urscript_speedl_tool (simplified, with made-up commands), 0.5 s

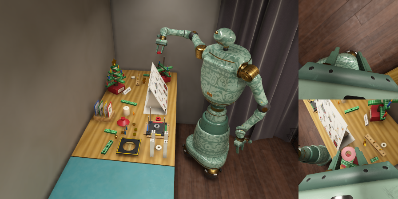R 102 824 2056, -25 82 -51, -90 0 44, 42. L 810 1458 1335, 15 98 -14, -82 4 -56, 54. Base. Camera 1954, 0 56 83, 100 0 0

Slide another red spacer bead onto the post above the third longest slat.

right: speedl(in_tool([0.000, 0.000, 0.000, 0.00, 0.00, 0.00]), a=5)
right: rq_move(181)
left: speedl(in_tool([0.000, 0.000, 0.000, 0.00, 0.00, 0.00]), a=5)
left: rq_move(130)
set_base([-0.017, 0.029, -0.194])
